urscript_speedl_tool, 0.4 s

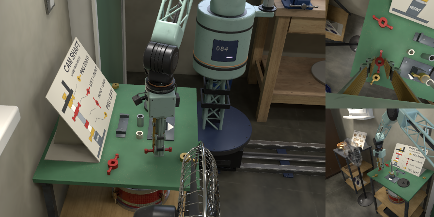R 12 913 1038, 0 100 -1, -14 1 99, 35. Camera 979, 2 59 81, 100 -3 0

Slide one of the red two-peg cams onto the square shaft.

speedl(in_tool([-0.024, 0.123, -0.236, 0.00, -0.01, 0.18]), a=5)
rq_move(219)
